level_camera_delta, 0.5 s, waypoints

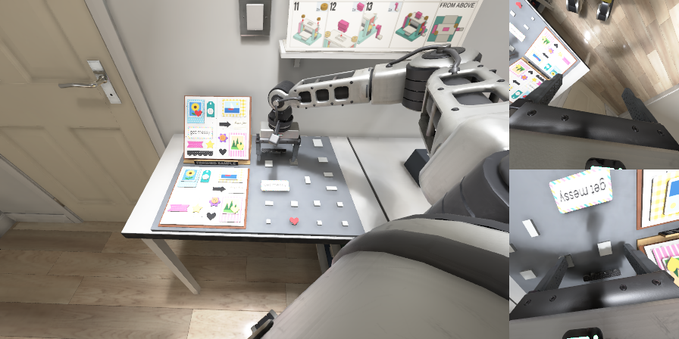R 71 437 478, -1 100 0, -100 -1 3, 103. L -290 61 142, 0 100 0, -82 0 -57, 110. Base. Head -35 46. Camera 1289, 0 72 69, 100 0 0

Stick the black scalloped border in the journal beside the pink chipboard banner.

R500510570500500500500 L500500500 B500500500
